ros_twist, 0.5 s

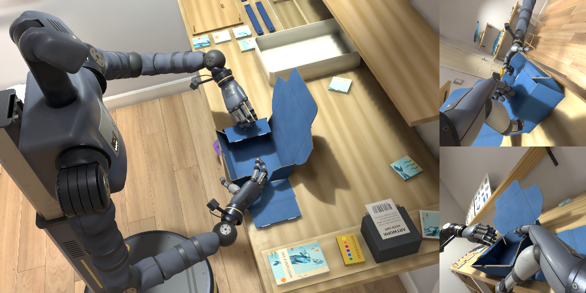R 445 6 844, 0 99 -16, 95 4 30, 96, tips 15 -18 120, 21 110 122, 4 112 123, -12 112 119, -28 110 99. L 504 190 868, 40 -21 -89, 9 98 -19, 56, tips 15 -12 124, 21 -84 126, 4 -82 126, -13 -83 121, -27 -84 109. Base. Camera 350 -924 2030, 3 66 -75, 97 -19 -13

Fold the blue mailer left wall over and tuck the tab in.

right_twist: {linear: {x: -0.010, y: -0.031, z: 0.008}, angular: {x: 0.00, y: 0.00, z: 0.00}}
right_gripper: {position: 0.096}
right_thumb: {thumb_x: 0.004, thumb_y: -0.026, thumb_z: -0.014}
right_index: {index_x: 0.000, index_y: 0.032, index_z: -0.024}
right_middle: {middle_x: 0.000, middle_y: 0.029, middle_z: -0.021}
right_ring: {ring_x: 0.000, ring_y: 0.032, ring_z: -0.024}
right_little: {little_x: -0.004, little_y: 0.026, little_z: -0.026}
left_twist: {linear: {x: 0.000, y: 0.000, z: 0.000}, angular: {x: 0.00, y: 0.00, z: 0.00}}
left_gripper: {position: 0.041}
left_thumb: {thumb_x: 0.000, thumb_y: 0.000, thumb_z: 0.000}
left_index: {index_x: -0.002, index_y: 0.003, index_z: 0.000}
left_middle: {middle_x: 0.000, middle_y: 0.000, middle_z: 0.000}
left_ring: {ring_x: 0.000, ring_y: 0.000, ring_z: 0.000}
left_little: {little_x: 0.000, little_y: 0.000, little_z: 0.000}
cmd_vel: {linear: {x: 0.000, y: 0.000}, angular: {z: 0.000}}
